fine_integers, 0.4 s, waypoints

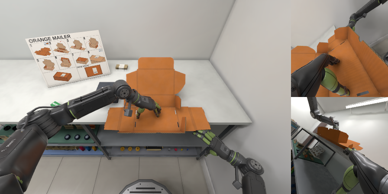R 347 -279 710, 48 60 -64, 41 49 77, 96, tips 15 -36 107, 21 130 107, 4 130 108, -13 131 104, -30 124 84. L 451 -13 816, 2 -1 -100, -13 99 -2, 92, tips 15 6 124, 21 -100 126, 4 -101 125, -12 -104 122, -28 -102 103. Base. Head 0 47. Camera 99 -1 1337, 68 0 -73, 0 -100 0
34662,-27940,70951,8819,24626,11624,9600,1493,-3625,10650,2141,13006,10729,412,13010,10822,-1256,13076,10432,-3039,12423,8443,45102,-1292,81589,-2071,31141,-218,9171,1454,597,12436,2072,-10036,12592,447,-10112,12485,-1206,-10449,12161,-2823,-10229,10345,0,0,0,0,8194

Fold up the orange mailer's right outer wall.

35336,-27600,75647,7268,25498,12049,9600,1504,-3620,10657,2135,13010,10723,409,12997,10869,-1250,13078,10426,-3041,12487,8356,44962,-969,80560,-2111,31219,1,9463,1516,756,12413,2090,-10192,12523,421,-10232,12542,-1211,-10417,12167,-2822,-10234,10362,2,4,1,1,8191
